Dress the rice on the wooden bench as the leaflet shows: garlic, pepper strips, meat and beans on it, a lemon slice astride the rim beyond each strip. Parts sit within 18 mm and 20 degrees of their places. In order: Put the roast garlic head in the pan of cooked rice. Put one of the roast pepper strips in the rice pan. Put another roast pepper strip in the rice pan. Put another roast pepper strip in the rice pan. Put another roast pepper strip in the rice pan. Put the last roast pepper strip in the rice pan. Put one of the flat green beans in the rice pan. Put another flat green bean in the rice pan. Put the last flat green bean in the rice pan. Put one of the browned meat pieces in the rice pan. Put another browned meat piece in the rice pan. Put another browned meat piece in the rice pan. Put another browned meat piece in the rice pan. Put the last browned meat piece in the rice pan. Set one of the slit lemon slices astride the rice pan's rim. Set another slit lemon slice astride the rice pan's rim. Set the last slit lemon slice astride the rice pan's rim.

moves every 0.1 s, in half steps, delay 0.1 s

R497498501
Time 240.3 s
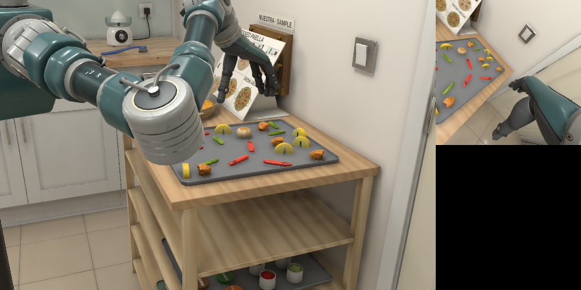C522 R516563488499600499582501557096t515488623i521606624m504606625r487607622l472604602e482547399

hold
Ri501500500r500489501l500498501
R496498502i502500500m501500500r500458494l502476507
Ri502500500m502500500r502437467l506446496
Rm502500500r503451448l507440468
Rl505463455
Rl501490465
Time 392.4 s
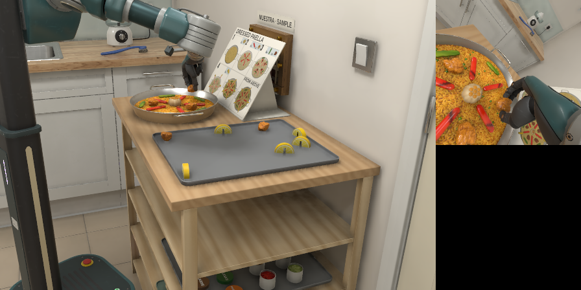C522 R480606659516599506460500592028t515524624i524566625m507567626r490542558l478541552e490543554

R501532504
R500514500
Rt500504499i500498499m500498499
Rt500501500i500499500m500499500
R498498500t500499500i500501500m500501500
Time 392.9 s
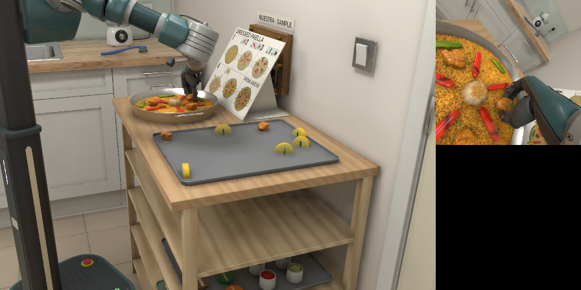C522 R480614661516599507457500590028t515523624i524566625m507568626r490542558l478541552e489547557

Rt500499500i500502500m500502500
Rt500498500i500503500m500503500
Rt500498500i500503500m500503500
Ri500503500
Rt500501500i500503500m500502500r500500503l500499502
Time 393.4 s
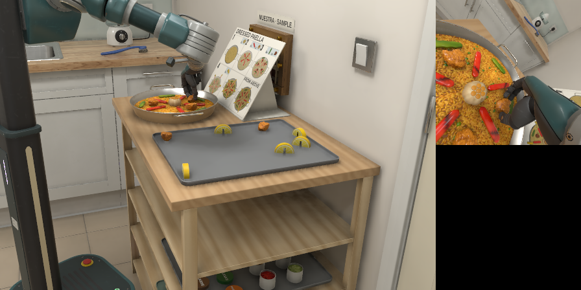C522 R480614661516599507457500590035t515520624i524570625m507571626r490542558l478541552e489546557

Rt500499500i500504500m500503500r500499504l501497503
Rl501498504
hold
Rr500500502l500500502
Rr500500502l500500502
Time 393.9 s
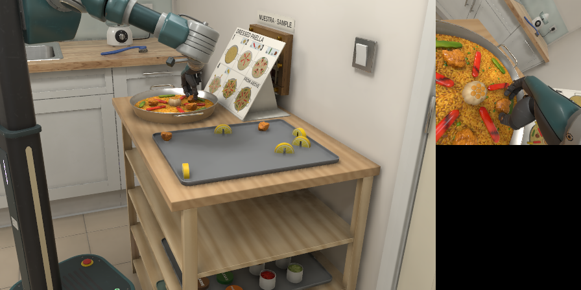C522 R480614661516599507457500590040t515520624i524575625m507574626r490541563l479539557e489546557

Rr500500502
Rr500500502l500500502
Rr500500502
hold
Rr500499501
hold
R498500500
R498502498
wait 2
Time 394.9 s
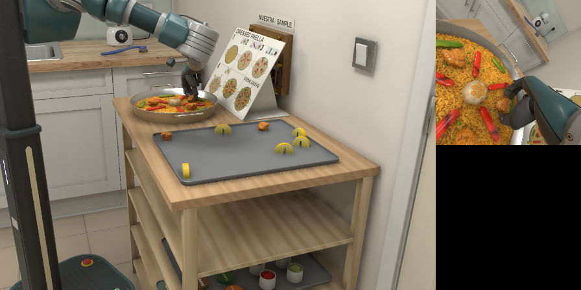C522 R480614660516599507457500590040t515519624i524575625m507574626r490540566l478539559e489546557

hold
R494480499
R493462495t500498500i499502500m500502500
R505446478500498502500t500497500i499503500m500503500
R522448455497496504500i500502500
R546464432497492504500
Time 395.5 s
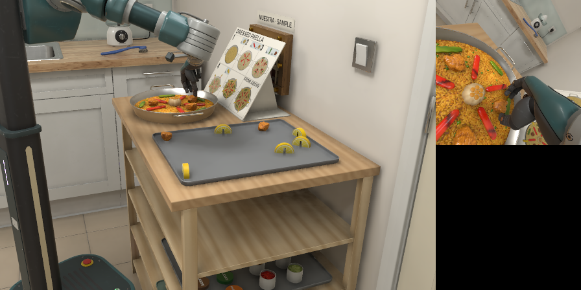C522 R480608659515599507457500590043t515518624i523576625m507576626r490540566l478539559e489544555

R559488419497492506500
R569502412495492505500
R570504413495492505500e491478448
R570502415495490505500e490482454
R570504413497490506500e491484462
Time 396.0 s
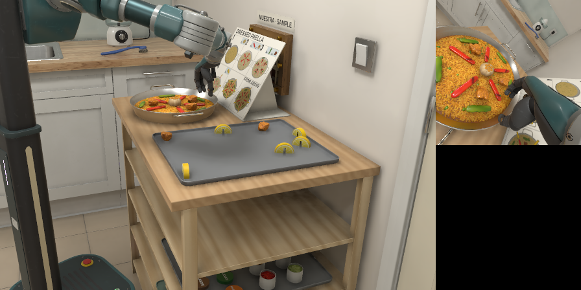C522 R495604639511599505451501587045t515517624i524577625m507577626r490540566l478539559e488537540

R570504413497490506500
R570502413495492503500
R568504414495490503500
R572502415495490505500
R576504419495492505500
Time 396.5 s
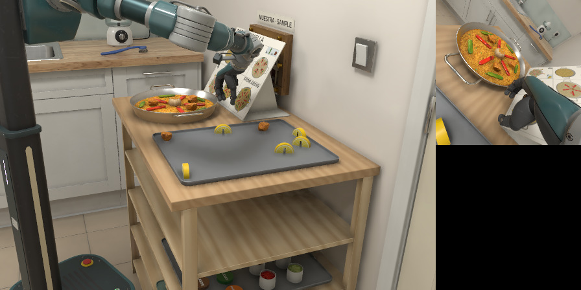C522 R515606615505600503443501582045t515517624i524577625m507577626r490540566l478539559e486534532

R582502429495492505500
R585504443495492503500
R585502457497492504500e523510570
R569502469497494504500
R551498481496494501500
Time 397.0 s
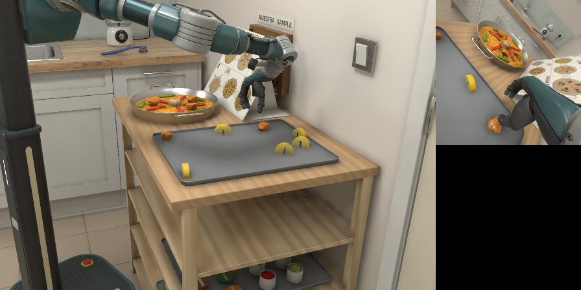C522 R535607601501600501438500579045t515517624i524577625m507577626r490540566l478539559e488536539

R524498489
hold
hold
hold
hold
